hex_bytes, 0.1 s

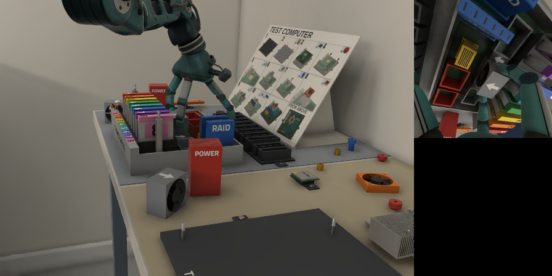R -42 260 934, -16 99 -6, -93 -17 -32, 115, tips 0 -116 131, 36 21 155, -35 20 154. Base. Camera 331, 1 32 95, 100 -3 0

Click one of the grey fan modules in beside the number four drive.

7F37F1846800800800520800800800800800800800800800800800800
